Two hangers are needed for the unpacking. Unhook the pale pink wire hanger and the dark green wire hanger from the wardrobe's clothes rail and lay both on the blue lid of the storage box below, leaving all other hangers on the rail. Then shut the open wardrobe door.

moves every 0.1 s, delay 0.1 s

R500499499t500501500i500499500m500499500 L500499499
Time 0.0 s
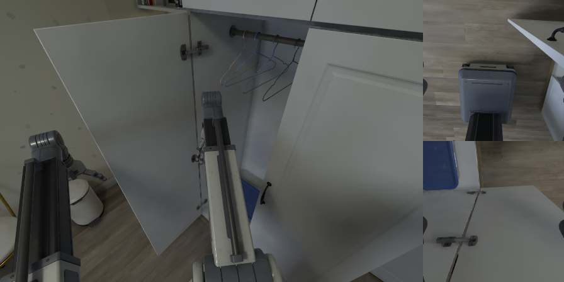C541 R501640392500600501432501426126t500425646i512574647m488574647e504587368 L377655352500600501568500573126t500575645i512426647m488426647e389597330

R500498500501502502500t500509500i500491500m500491500
R499496503501505505500t500512500i500488500m500488500
R497493507502509509500t500511500i500489500m500489500
R495491511503514514500t500508499i500490499m500490499
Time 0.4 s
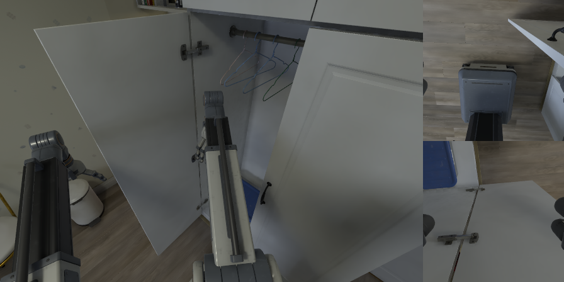C541 R501639394494600502427497431109t500436646i512562647m488562647e506586369 L377655352500600501568500573126t500575645i512426647m488426647e389597330

R494489513504518518500t500507500i500489500m500489500
R494487515504520520500t500506500i500489500m500489500
R494486515504520521500t500506500i500488500m500488500
R495485516504520521500t500507500i500489500m500489500
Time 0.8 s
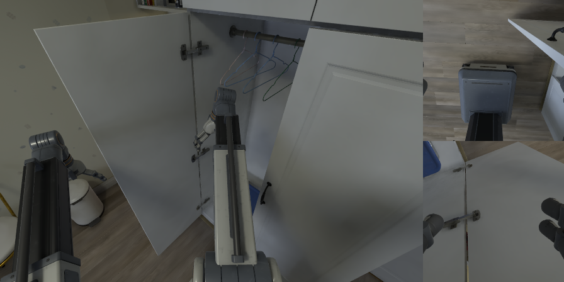C541 R498635399472595511416481449092t500443646i512552647m488552647e513585369 L377655352500600501568500573126t500575645i512426647m488426647e389597330

R495485516503520521500t500507500i500489500m500489500
R494485516503520521500t500508500i500488500m500488500
R494485515503520521500t500509500i500488500m500488500
R495485515503520522500t500509500i500488500m500488500
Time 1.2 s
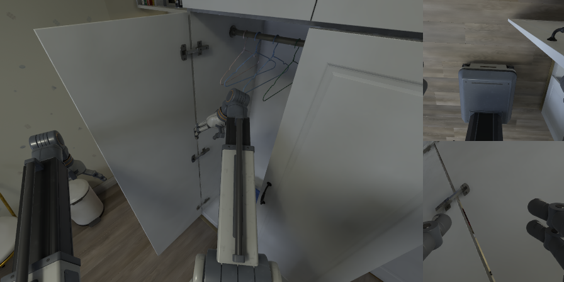C541 R494629407450583526414457473071t500451646i512539647m488539647e522586368 L377655352500600501568500573126t500575645i512426647m488426647e389597330

R495485515503520522500t500509500i500488500m500488500
R496485516503519522500t500509500i500488500m500488500
R495484516503519522500t500512500i500489500m500489500
R496484516503519522500t500512500i500494500m500494500
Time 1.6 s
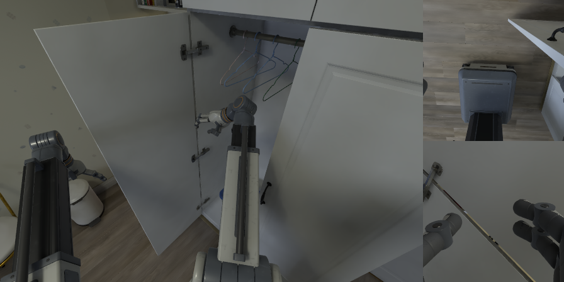C541 R492623414437563544427432494047t500462646i512525647m488525647e527591364 L377655352500600501568500573126t500575645i512426647m488426647e389597330

R497484515502519522500t500512500i500495500m500495500
R498484515502519522500t500513500
R498482515502518523500t500509497i500491497m500491497
R498482515502518523500t500504500i500499500m500499500
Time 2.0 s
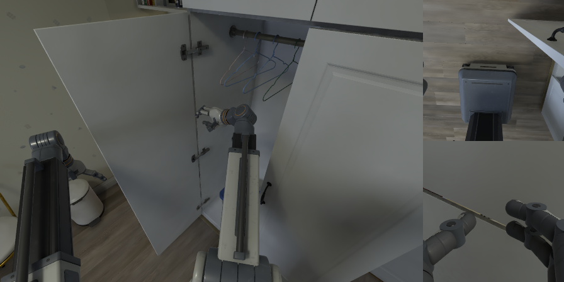C541 R491615423435538566457410510023t500478646i512518647m488518647e527598359 L377655352500600501568500573126t500575645i512426647m488426647e389597330

R500482515502518523500t500502500i500501500m500501500
R500482515502518524500
R500482514502517524500
R501482513502517524500
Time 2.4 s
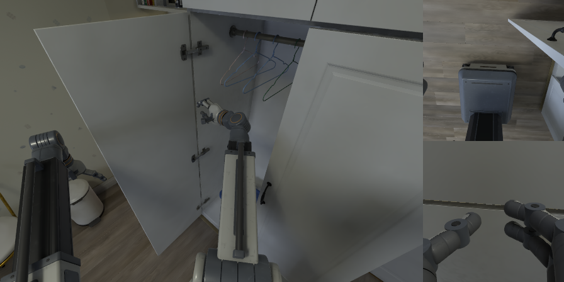C541 R491608429443519580488402514022t500479645i512518646m488518646e524601356 L377655352500600501568500573126t500575645i512426647m488426647e389597330

R502482513502517523500
R503483512502517524500
R503484512502517524500
R503484511503516524500
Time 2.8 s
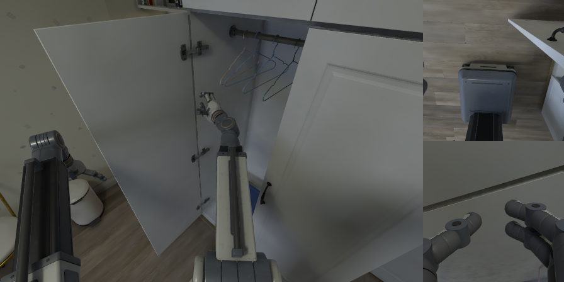C541 R492601435460500592525404511022t500480646i512519647m488519647e517605355 L377655352500600501568500573126t500575645i512426647m488426647e389597330

R503484510503516524500
R504485509503516524500
R504484507503516524500
R505485506503516524500
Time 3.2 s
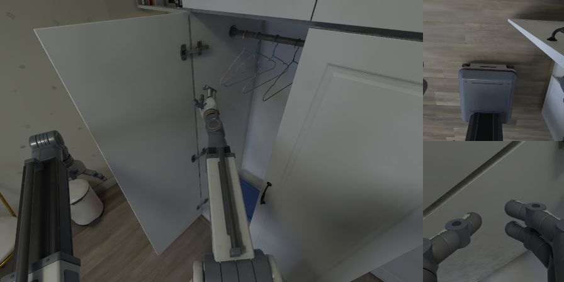C541 R494595440484486598557418498022t500480646i512519647m488519647e507607355 L377655352500600501568500573126t500575645i512426647m488426647e389597330

R505485505503516525500
R506485505504516525500
R507485504504516524500
R508486503504516524500
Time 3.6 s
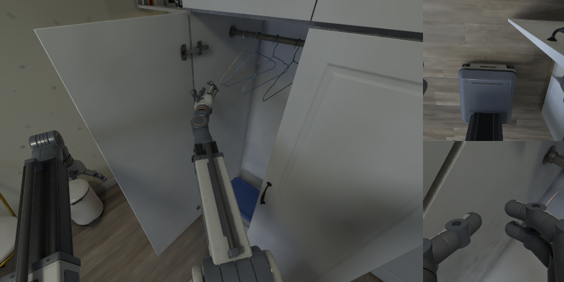C541 R497589443512481597580444479022t500480646i512519647m488519647e496605358 L377655352500600501568500573126t500575645i512426647m488426647e389597330

R508487501504516524500
R508486500505516525500
R507487500505515524500
R507488499504515523500
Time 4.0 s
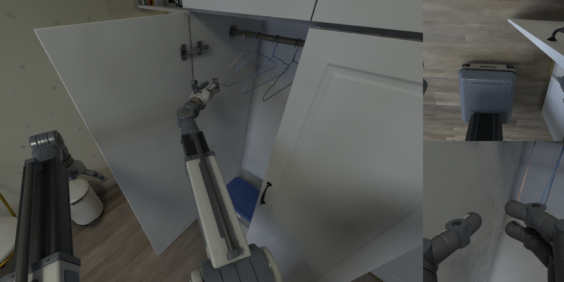C541 R501585443540485591587476458022t500480646i512519647m488519647e485600364 L377655352500600501568500573126t500575645i512426647m488426647e389597330

R506491498503512518500
R504493497503509513500
R502495497502505507500
R501497498501502503500
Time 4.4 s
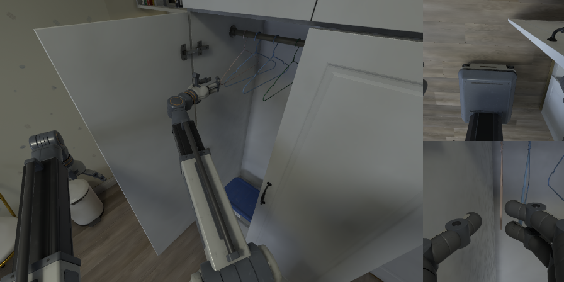C541 R503582443556493583583499444022t500480646i512519647m488519647e478593369 L377655352500600501568500573126t500575645i512426647m488426647e389597330

hold
hold
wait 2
R501497498
hold
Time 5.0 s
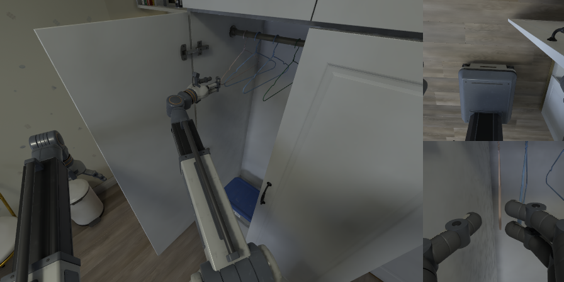C541 R503582443556493582583500444022t500480646i512519647m488519647e477592370 L377655352500600501568500573126t500575645i512426647m488426647e389597330

hold
R501498498
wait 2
R503498502498500502500
R506497506495501504500
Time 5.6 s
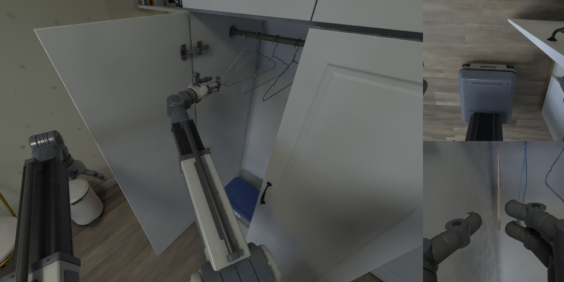C541 R503581443556493582583500444022t500480646i512519647m488519647e477592370 L377655352500600501568500573126t500575645i512426647m488426647e389597330

R511496511492501506500
R515495516490501508500
R517495519489501508500
R517495520490501507500
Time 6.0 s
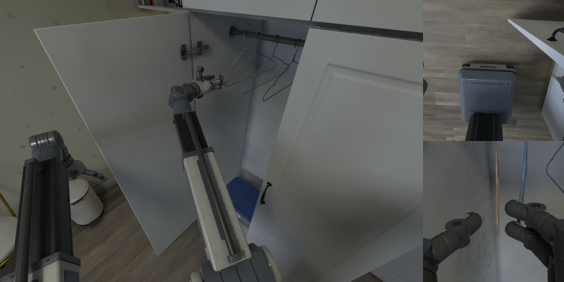C541 R508581449557509581582501442022t500480646i512519647m488519647e481582378 L377655352500600501568500573126t500575645i512426647m488426647e389597330

R517496519493500505500
R517497519497500503500
R516498519
R515499519
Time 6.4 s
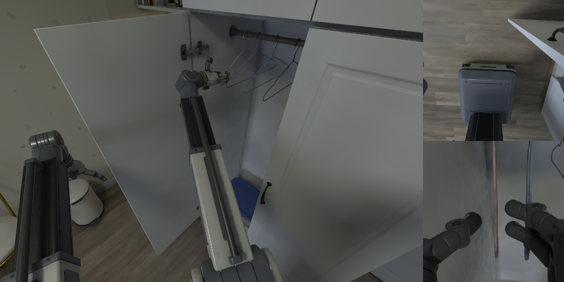C541 R515580457557519580581501442022t500480646i512519647m488519647e486577387 L377655352500600501568500573126t500575645i512426647m488426647e389597330

R515498518500500500500
R515498517
R514498515
R514498513
